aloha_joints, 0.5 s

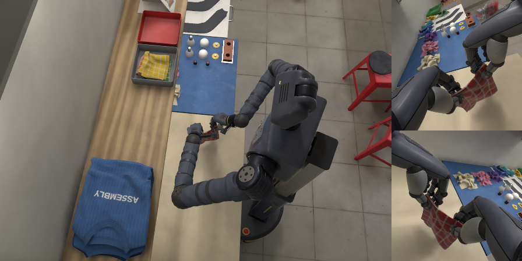R joints 21 41 -86 116 -17 -76 116, 340 -112 156, 9 23 -97, 93 -36 1, 0, tips 17 42 123, 20 58 126, 4 56 125, -12 63 120, -28 53 109. L joints 46 25 -94 90 46 -31 25, 389 -49 155, -20 -14 -97, -57 82 0, 0, tips 17 -42 123, 21 -58 126, 4 -55 125, -12 -50 122, -27 -52 109. Torso joints 932. Base. Camera 140 578 1784, 16 -36 -92, -90 -44 1
[0.803, 0.431, -1.639, 1.576, 0.803, -0.547, 0.445, 0.00, 0.017, -0.042, 0.123, 0.021, -0.058, 0.126, 0.004, -0.055, 0.125, -0.012, -0.050, 0.122, -0.027, -0.052, 0.109, 0.368, 0.714, -1.505, 2.017, -0.288, -1.332, 2.033, 0.00, 0.017, 0.042, 0.123, 0.020, 0.058, 0.126, 0.004, 0.056, 0.125, -0.012, 0.063, 0.120, -0.028, 0.053, 0.109, 0.932, 0.000, 0.000, 0.000]

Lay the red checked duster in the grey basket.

[0.762, 0.421, -1.575, 1.615, 0.690, -0.621, 0.562, 0.00, 0.017, -0.059, 0.116, 0.020, -0.044, 0.121, 0.005, -0.048, 0.123, -0.012, -0.049, 0.122, -0.027, -0.052, 0.109, 0.410, 0.795, -1.514, 2.063, -0.248, -1.246, 1.974, 0.00, 0.017, 0.059, 0.116, 0.020, 0.046, 0.122, 0.004, 0.050, 0.123, -0.012, 0.063, 0.120, -0.027, 0.053, 0.109, 0.932, 0.000, 0.000, 0.000]
